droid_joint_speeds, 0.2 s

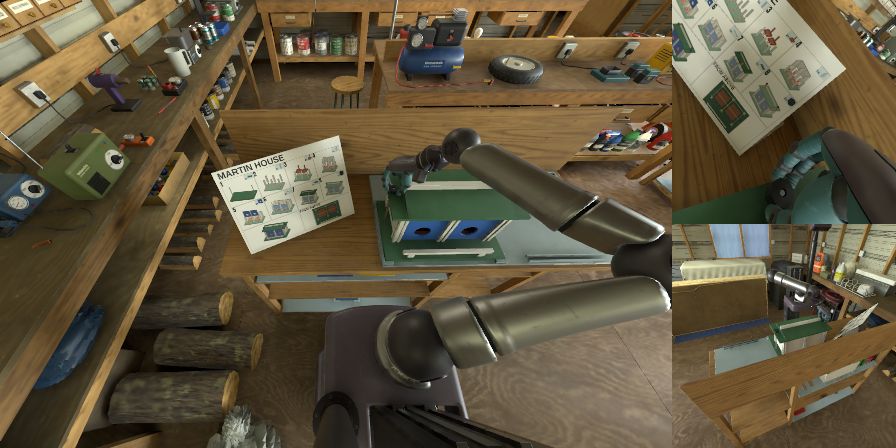R joints 77 60 95 107 -47 51 -22, 496 -29 207, 0 0 -100, 68 73 0, 21, tips 15 28 124, 23 64 125, 5 63 125, -10 41 63, -21 40 57. Torso joints 715. Base. Head 0 56. Camera 13 152 728, 56 0 -83, 0 -100 0

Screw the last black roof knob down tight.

[0.16, -0.58, -0.17, 0.32, -0.18, -0.62, 1.13, 0.95, 0.000, 0.000, 0.000, 0.000, -0.010, -0.005, 0.000, -0.008, -0.001, -0.002, 0.000, -0.006, 0.004, 0.005, -0.006, -0.001, 0.000, 0.000, 0.00, 0.00, 0.00]
